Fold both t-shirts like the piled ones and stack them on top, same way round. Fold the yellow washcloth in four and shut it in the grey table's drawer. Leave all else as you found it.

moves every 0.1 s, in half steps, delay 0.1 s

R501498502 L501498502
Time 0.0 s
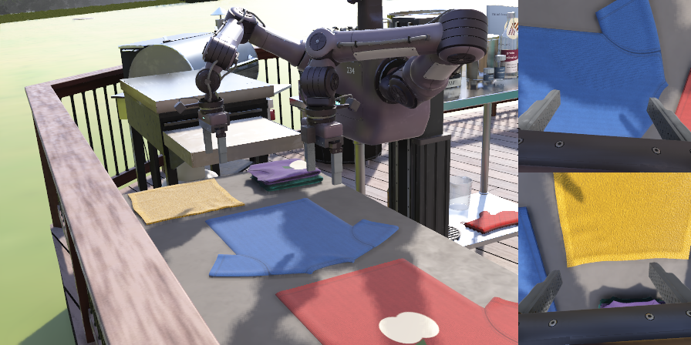C518 R462618648500600500462500592110e484533718 L528612571500600500538500408110e598536547

R502500499500496500500 L497498499500504500500
R502500495500492500496e503494488 L489498496500508500496
R500500491500488500500e505490482 L484500494500512500500
R499498487500486500493 L481500491498514501497
R501500487500484500500 L480500489498516501500
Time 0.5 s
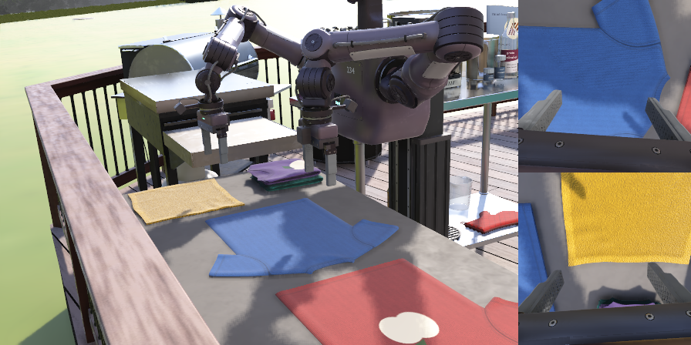C518 R461618645500600501454500589103e484531715 L525612569500600500530500405104e595534548

R502500486498482501497 L477498488500518500497
R500500485498480501500 L475500487500520500500
R499500483500478500496 L472500486500522500496
R500502480500478500500 L472502486500522500500
R502502479500478500496 L471504484498522501496
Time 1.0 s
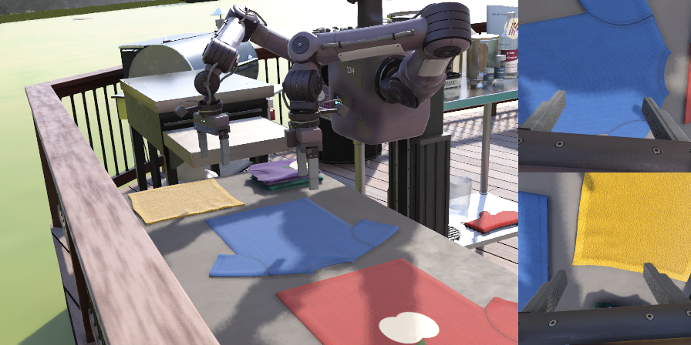C518 R461619640500600500438500578096e485531709 L517613565500600500511500401097e589532549

R502504479500476500500 L469504483498524501500
R499504478498476501496 L466504482501526502496e466488513
R499504478498474501500 L466506482500526500500
R501504478500474500496e509498465 L466504482500526500496
R502506475500472500500e510498463 L466506482500526500500
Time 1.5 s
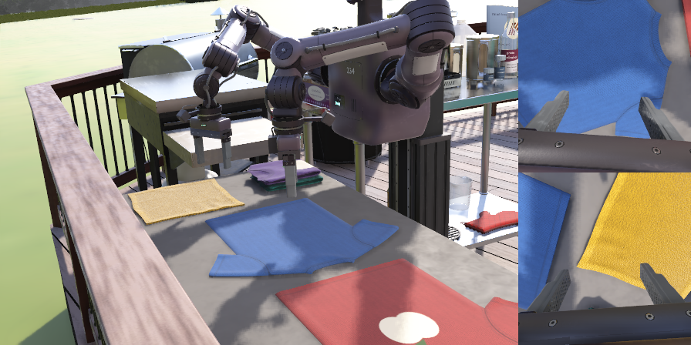C518 R461620633500600500421500561084e487531702 L507615559501600500486500401085e580529552

R502506475500472500496e509502465 L465508480499528503496
R500508476500472500500 L463510481499528503500
R500506476498472501496 L463508481500528500496e457512506
R500508476498472501500 L462510479500528500500e454518505
R500508476500472500496 L462512479498528501496
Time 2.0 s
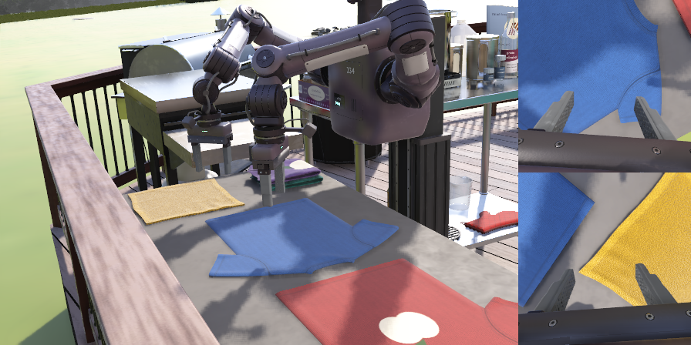C518 R461622625500600500407500537076e489532694 L497618553500600501460501408077e570530554

R502508475500472500500 L465512480498528501500
R502510475498472501494 L465510480500528500494e456518509
R501510478500472500500 L466512482500526500500e455524507
R500510476500474500495 L463514481498526501495e455520511
R500514476498474501500 L465516480499526503500e456518515
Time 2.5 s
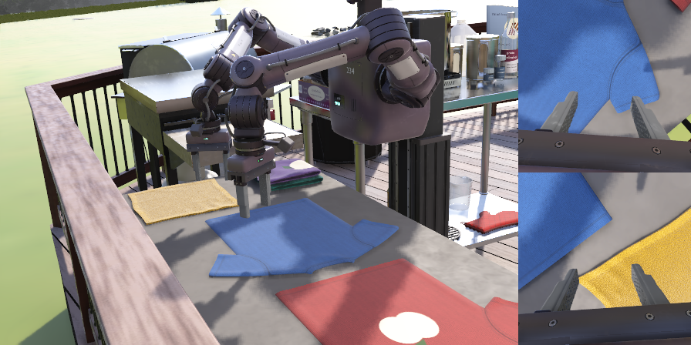C518 R461625618500600500401500510061e492534686 L486622546501600500437500422062e559534557

R501518478498474501494 L467520484501526502494e456522515
R502520479500476500500e505526467 L469524485500526500500e455532511
R502520479500476500495e501532469 L469526483498524501495e455538511
R503524481500476500500e500536471 L470530482498522501500e456536515
R503524481499478503496e501538473 L472530486500522500496e457534517
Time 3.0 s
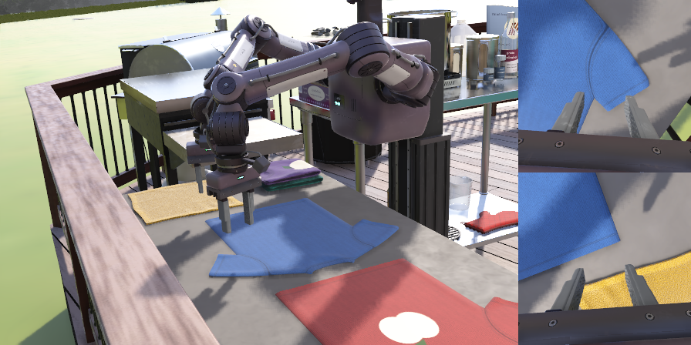C518 R461632611501600500401501486050e493540679 L477629541500600500420500440051e549542560

R501522482499480503500e501538473 L475528487500522500500e458538519
R502522486500482500497e505538472 L477528488498520501497e460542518
R502522486500482500500e508534473 L478526490498518501500e463540521
R503520488500482500497e508530474 L480524489500516500497e463538525
R501516488500486500500e507528477 L483522490500514500500e466538526
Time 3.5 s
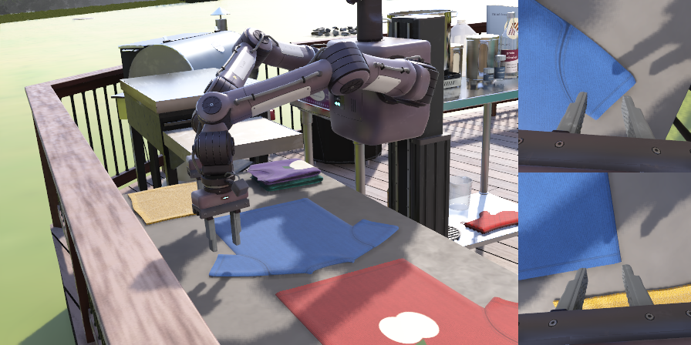C518 R461638606500600500405500468040e494548673 L470638537500600500410501456041e539551564

R502516490498488501500e508526479 L486520493498512501500
R502510495498490501500e506520484 L492512497498508501500
R503504501500496500500 L498502501500504500500
hold
hold
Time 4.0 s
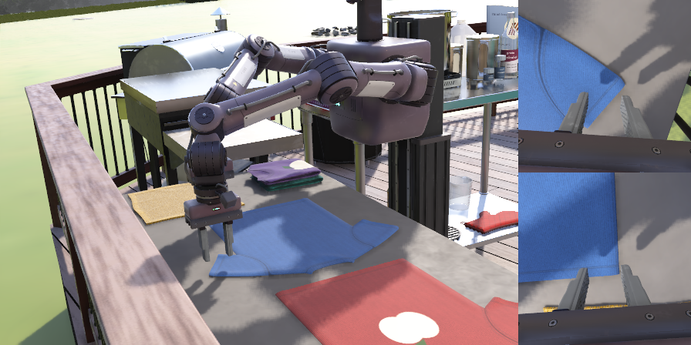C518 R461641604500600500408500462040e495551671 L467641535500600500407500462041e535555568

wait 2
L504498505
R503498507 L508496508
R504498509
hold
R502498504
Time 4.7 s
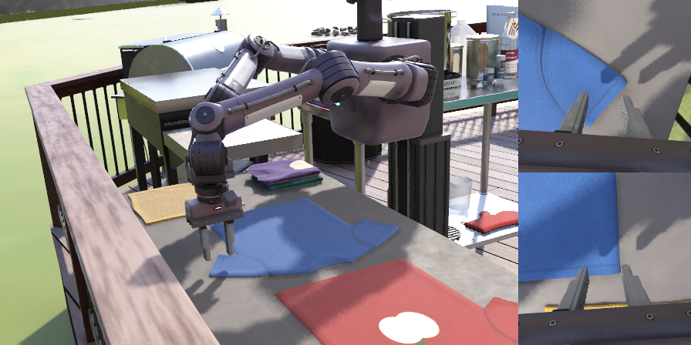C518 R461641604500600500408500462040e494550671 L468641536500600500407500462041e536554567

hold
hold
R502500505 L506500504
R502504505 L506504504
R503508503 L503506503
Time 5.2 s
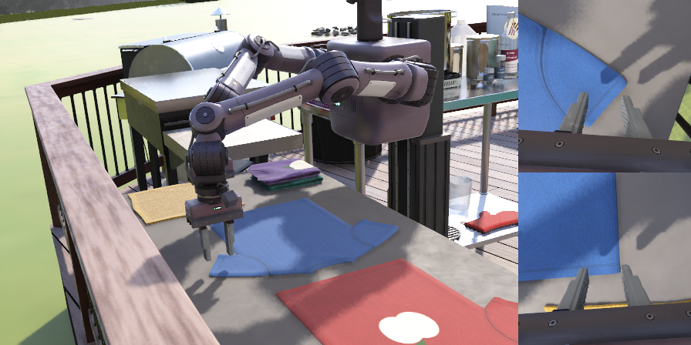C518 R461641605500600500408500462040e494551671 L468641536500600500407500462041e536554567

R503510503 L503510501
R503512503 L504512500
R503512503 L504512500e492526501
R503512503 L504512500
R502514505 L506512499
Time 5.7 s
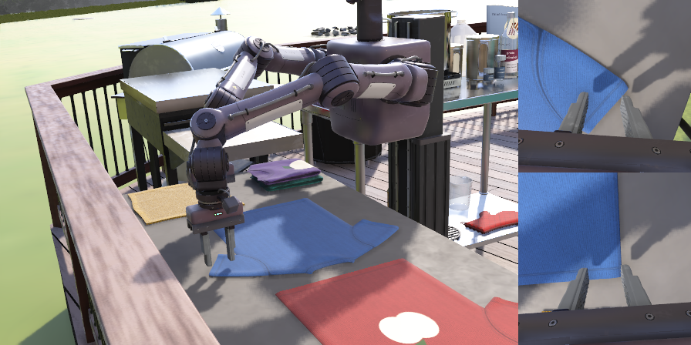C518 R461644604500600500408500462040e494553671 L468644535500600500407500462041e536558566

R502514505 L503510503
R502510504 L503510503
R503508503 L505510502
R503508503e501520493 L505508502
R504506505e498520496 L505504502
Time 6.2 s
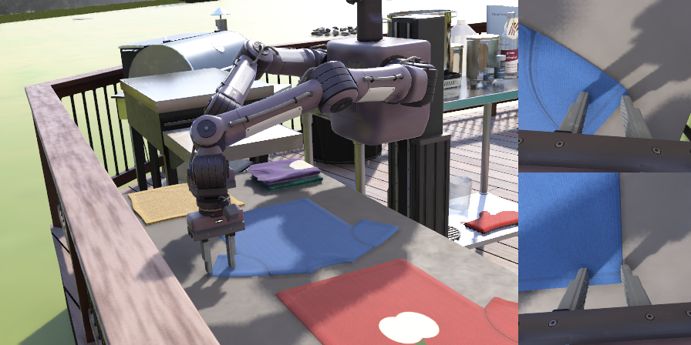C518 R461648604500600500408500462040e493555671 L468648534500600500407500462041e535560566

hold
hold
R502500504500500500495 L503502503500500500495
hold
R502502504500500500493 L505502502500500500493
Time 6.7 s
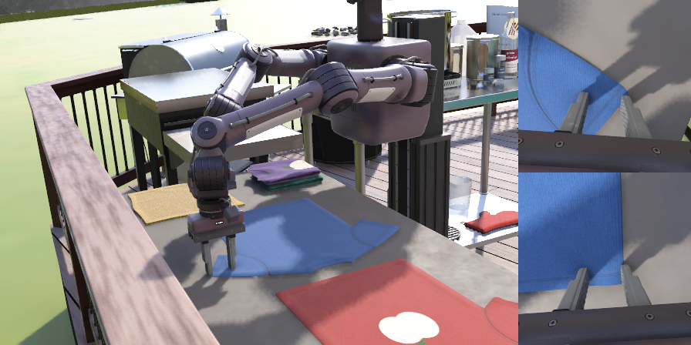C518 R461648605500600500408500462038e493556671 L468648534500600500407500462041e535560567

L505502502500500500504
R501502502500500500497 L504502505500500500497
R502502504 L506502504
R504502505500500500492 L509502505500500500490
R506502504 L509502505
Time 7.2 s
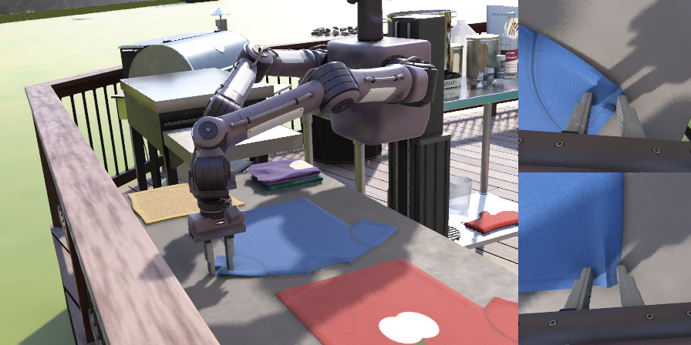C518 R462648605500600500408500462022e493556671 L468648534500600500407500462024e536560565

R506502504 L509502505500500500496
R507502506498500501497 L509502505
R509502505498500501490 L510502507499500498493
R507502506 L510502507
R505502507 L509502505500500500497
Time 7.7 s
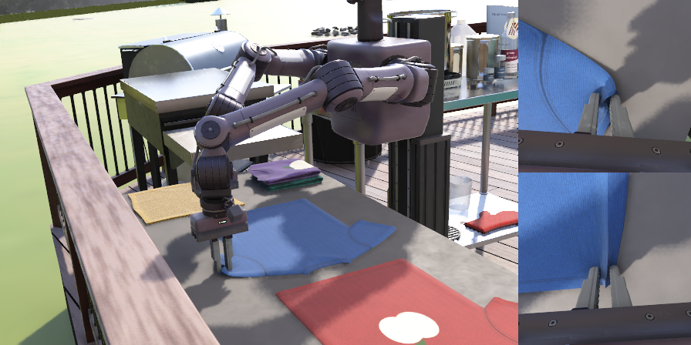C518 R463648605500600500407500462012e492556672 L469648535500600500407500462014e537559564

R507502506500500500497 L509502505
R509502505500500500494 L511502504500500500496
R507502506 L510502507
R507502506500500500495 L509502505500500500495
R507502506 L509502505
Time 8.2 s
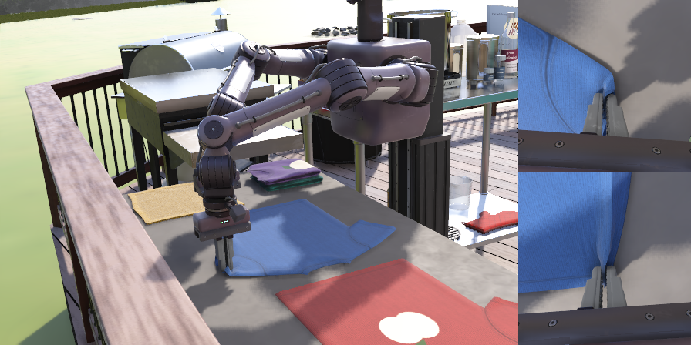C518 R464648606500600500407500462004e491555673 L471648535499600500407500462004e540558562

R507502506 L509502505
R507502506 L509502505
R507502506 L509502505
L509502505
hold
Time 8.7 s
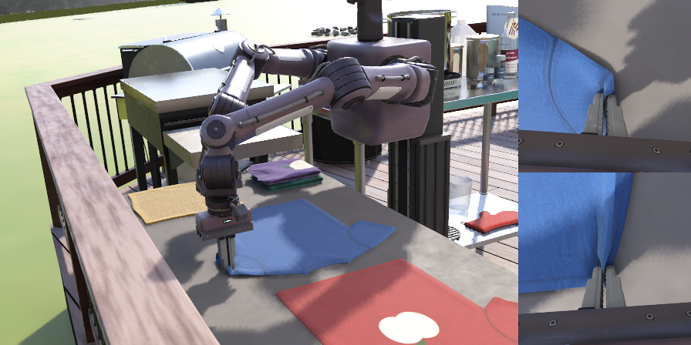C518 R465648606500600500407500462004e491555674 L472648536499600500407500462004e541557561

hold
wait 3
R504496505 L505492502
R504492505499500503500 L506484504498500501500
R502486504 L506476504
R502482504498500505500 L507470506497500503500
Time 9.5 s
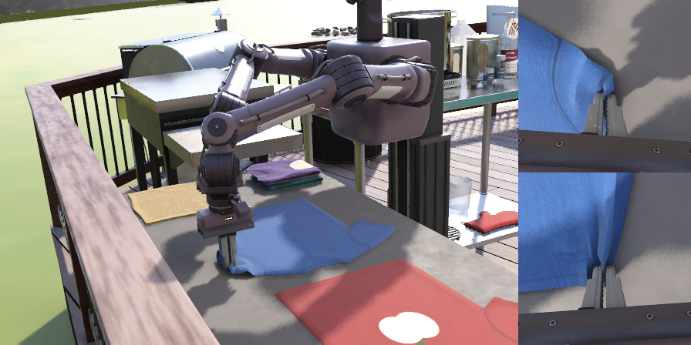C518 R466647606499600499408499462004e490553675 L473645536499600500407499462004e543555560

R502482505498500505500 L507468506498500505500
R504482505498500505500 L507468506
R503482503498500505500 L511470506499498503500
R503484503498500505500 L511468506498498505500
R504486505498500505500 L514470507498500505500
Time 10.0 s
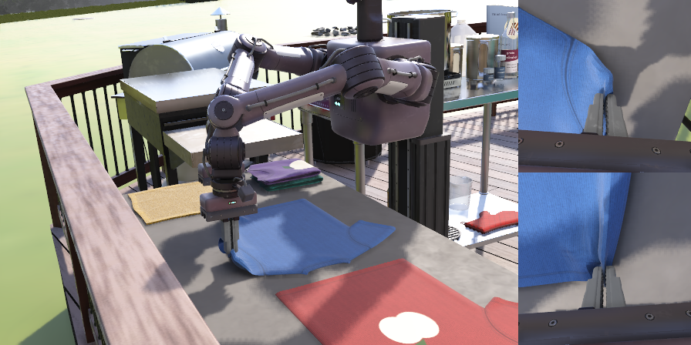C518 R466642606494600497408493462004e489550678 L475637537495600498408495462004e550550556

R504488505498500505500 L515470509498500505500
R504490505496500506500 L515472509498500505500
R506490504496500506500 L517474510498500505500
R507492506497500508500 L523476512497500508500
R507492506497502508500 L528478514495500509500
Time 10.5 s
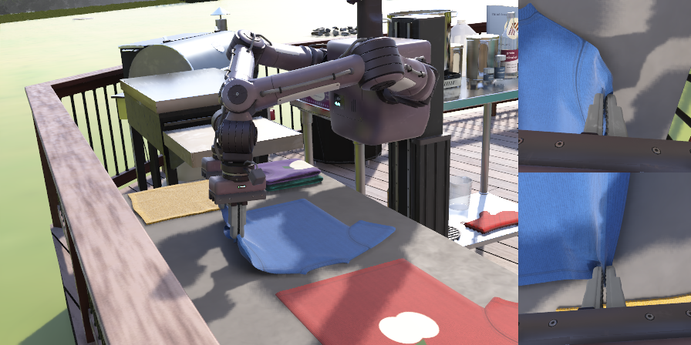C518 R467640607488599495408487462004e488547681 L479630539489599496408488462004e560546551

R509492505497500508500 L532476514495500509500
R507492506497500508500 L536476517497500508500
R507494506495500509500 L539480518498500510500
R507496506495500509500 L539484520498500510500e554498485
R509496505497500508500 L539486520497500508500e549502487
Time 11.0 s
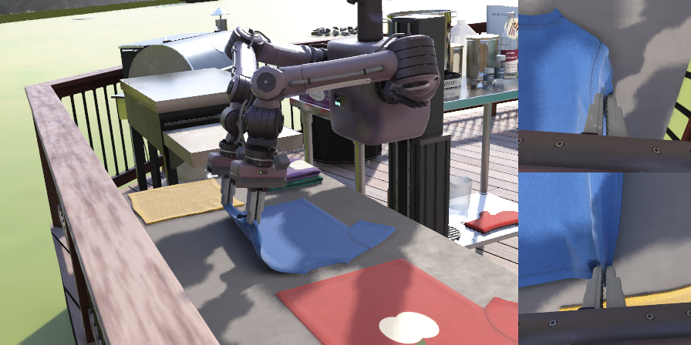C518 R469638608480598491410478463004e487545684 L489625543480598492410479463004e576545545

R509496505497500508500 L539490518495500509500e549510487
R507498506497500508500 L538496516495500509500
R507498506497500508500 L538500516497500508500
R507498506495500509500 L538506516497500508500
R507500506495500509500 L538510516496500511500
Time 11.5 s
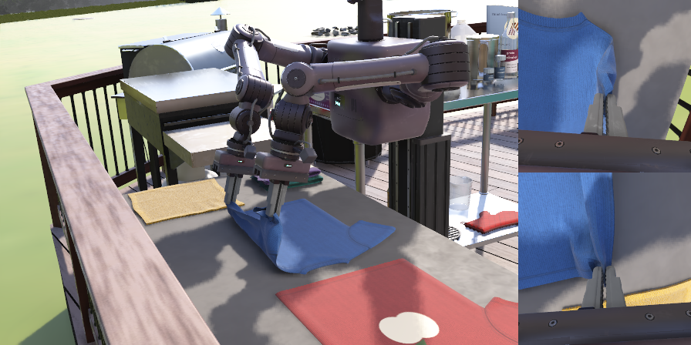C518 R471638608473596488412470464004e487544685 L499624547472595489412470463004e590550542

R509502505497500508500 L539514518496500511500
R509502505497500508500 L536516517495500509500
R507502506497500508500 L533516516497500508500
R507504506497500508500 L531518517497500508500
R507504506497500508500 L529518516497500508500
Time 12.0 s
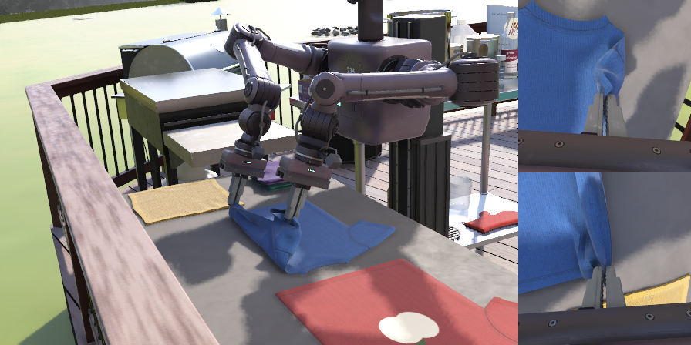C518 R473639609466593486414463465004e487543686 L509629551464592485415461465004e604559541

R507504506497500508500e506496493 L528518514497500508500
R506502504497500508500 L525520511497500508500
R506504504497500508500 L524520509496500506500
R504506505496500506500 L522520510498500505500
R507506506498500505500 L518520512498500505500
